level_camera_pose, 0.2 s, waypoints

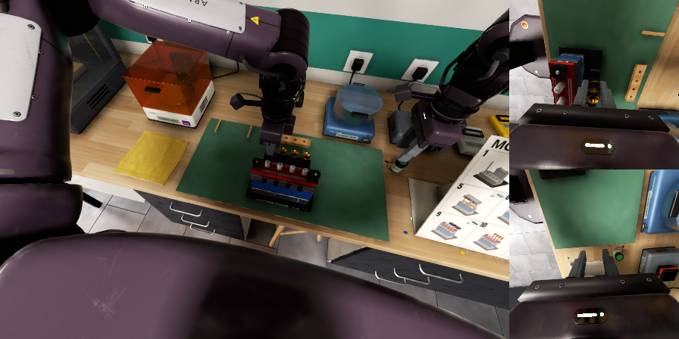R 357 399 290, 0 100 0, 24 0 97, 30. L 46 448 338, 0 100 0, 25 0 97, 21. Base. Camera 1355, 0 86 51, 100 0 0
R589600323500600500524500597030 L511612334500600500525500597021 B500500500

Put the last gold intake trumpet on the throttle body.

L511613334500600500525500597000
